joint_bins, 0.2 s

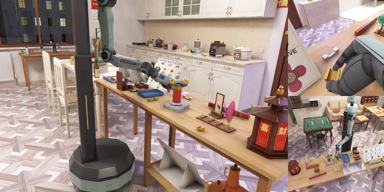R joints 47 -5 90 43 -52 -6, 509 -219 103, 44 46 -77, 71 -70 -1, 15, tips 20 31 149, 21 76 150, 8 52 79, -13 49 70. Torso joints 810. Base. Camera -231 -1714 556, 32 89 -31, 94 -33 2

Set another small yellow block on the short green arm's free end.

116 119 146 94 148 182 0 128 128 128 128 128 128 128 128 128 128 128 128 128 128 128 128
